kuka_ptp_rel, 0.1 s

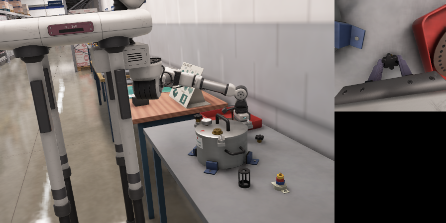R joints -63 86 107 91 94 74 -20, 750 164 29, 0 1 -100, 18 98 0, 39. Torso joints 690. Base. Camera -26 -1242 660, 25 92 -29, 95 -29 -9

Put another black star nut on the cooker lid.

PTP_REL {A1 0.08, A2 0.03, A3 0.02, A4 0.04, A5 0.04, A6 0.03, A7 -0.02}
GRIP(0.5)
